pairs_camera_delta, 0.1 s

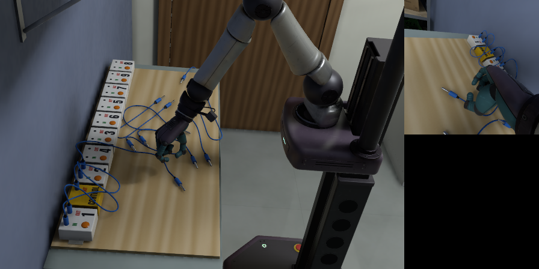R -93 79 1548, -1 85 53, -82 30 -49, 11, tips 18 29 106, 17 65 108, 7 43 74, -10 40 66, -21 39 59. Base. Camera 1111, 7 -79 -61

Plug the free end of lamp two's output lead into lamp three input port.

position x=+13 y=+3 z=+4 rotation rx=-3.5 ry=+4.9 rz=+0.6 grip=+1 thumb thumb_x=+0 thumb_y=-1 thumb_z=+1 index index_x=+1 index_y=+0 index_z=+0 middle middle_x=+0 middle_y=+0 middle_z=+0 little little_x=+0 little_y=-1 little_z=-1 | base forward=+0 left=+0 turn_left=+0.0
